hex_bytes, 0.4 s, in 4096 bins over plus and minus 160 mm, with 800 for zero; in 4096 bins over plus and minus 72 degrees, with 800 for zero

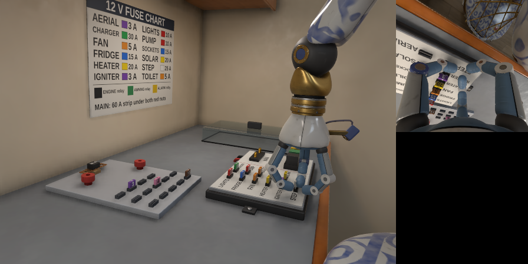R 203 218 527, 1 100 -1, -44 0 -90, 20, tips 0 -18 133, 15 9 133, -15 9 133. Base. Camera 254, 1 21 98, 100 -5 0

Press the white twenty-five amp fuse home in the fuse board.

7E08067F5800800800DE5800800800800800800800800800800800800
